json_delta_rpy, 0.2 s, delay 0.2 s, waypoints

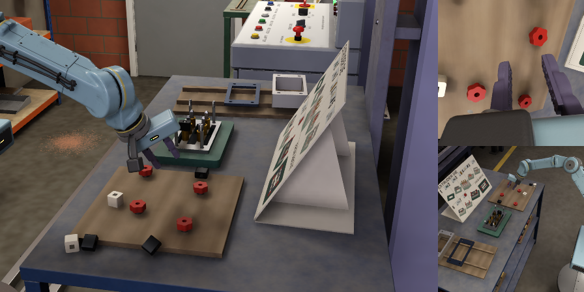R 723 -170 95, 35 35 -87, 83 30 46, 32. Base. Camera 1021 -1163 615, -16 89 -43, 98 17 0

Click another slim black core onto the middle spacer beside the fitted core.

{"arm": {"position": {"x": 4.5, "y": -52.1, "z": -12.6}, "rotation": {"roll": -7.3, "pitch": -6.1, "yaw": 2.9}, "grip": 0.60}, "base": {"forward": 0.0, "left": 0.5, "turn_left": 0.0}}
